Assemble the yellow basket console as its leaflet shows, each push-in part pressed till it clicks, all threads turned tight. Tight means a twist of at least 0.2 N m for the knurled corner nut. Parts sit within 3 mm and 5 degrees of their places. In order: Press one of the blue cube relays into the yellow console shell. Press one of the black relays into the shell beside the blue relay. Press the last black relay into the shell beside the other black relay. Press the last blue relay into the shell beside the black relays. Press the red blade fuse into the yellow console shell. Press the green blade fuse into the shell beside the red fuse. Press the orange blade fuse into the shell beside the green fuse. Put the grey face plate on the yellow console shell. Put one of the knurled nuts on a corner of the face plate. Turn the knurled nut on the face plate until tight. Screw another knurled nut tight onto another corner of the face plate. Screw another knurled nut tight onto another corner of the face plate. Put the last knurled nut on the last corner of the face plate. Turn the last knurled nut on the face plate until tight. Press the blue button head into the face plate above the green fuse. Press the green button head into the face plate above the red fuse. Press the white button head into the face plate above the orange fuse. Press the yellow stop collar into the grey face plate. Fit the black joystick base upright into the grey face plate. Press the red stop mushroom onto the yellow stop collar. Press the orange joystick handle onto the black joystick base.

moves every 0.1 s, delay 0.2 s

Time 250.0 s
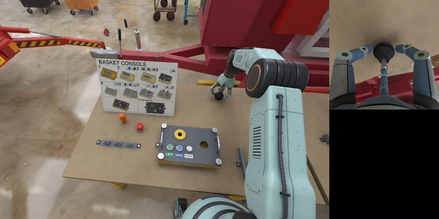C555 R587662392500600500459500591058t500463647i532518647m468518647e570563315

Rt500506500i495497500m505497500
Rt500506500i495497500m505497500
Rt500506500i495497500m505497500
Rt500505500i495497500m505497500
Rt500501500i495497500m501500500
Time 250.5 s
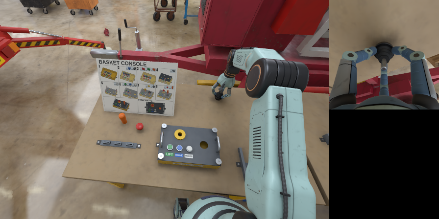C555 R587662392500600500459500591039t500473647i524514647m476514647e570563315

Rt500506498i494496497m507496497
Rt500515494i483490491m519489491
Rt500519491i479488487m524487487
Ri480488489m522487488
Rt500517492
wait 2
R499486498
R497472493
R490469479t500519491i478487487m524486486
